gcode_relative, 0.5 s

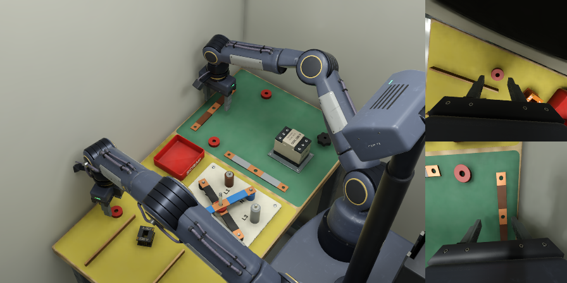R 636 -296 55, 0 0 -100, 100 5 0, 67. L 624 187 56, 0 0 -100, 31 -95 0, 52. Base. Camera -159 708 1458, 39 -48 -78, -78 -63 -1

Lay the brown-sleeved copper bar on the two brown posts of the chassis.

T2 G91 G1 X-0.6 Y-3.9 Z-36.4
